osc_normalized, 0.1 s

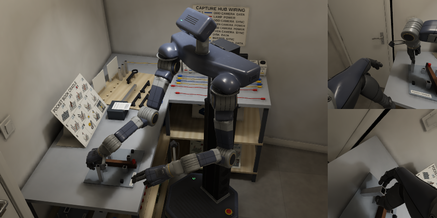R 623 -99 111, -16 -18 -97, 73 -68 1, 31, tips 14 23 124, 24 69 125, 7 69 125, -10 41 61, -22 40 55. L 502 175 198, 15 -58 -80, -95 15 -28, 96, tips 15 12 123, 23 -106 124, 6 -106 125, -10 -40 66, -21 -39 60. Base. Camera 925 1011 1260, -44 -67 -60, -82 57 -5

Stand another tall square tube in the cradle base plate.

[0.001, 0.000, 0.038, 0.000, 0.000, 0.000, 0.36, 0.000, 0.000, 0.000, 0.000, 0.000, 0.000, 0.000, 0.000, 0.000, 0.000, 0.003, 0.006, -0.001, -0.001, 0.008, 0.000, 0.000, 0.000, 0.000, 0.000, 0.000, -1.00, 0.000, 0.000, 0.000, 0.000, 0.000, 0.000, 0.000, 0.000, 0.000, 0.000, 0.000, 0.000, 0.000, 0.000, 0.000, 0.000, 0.000, 0.000]
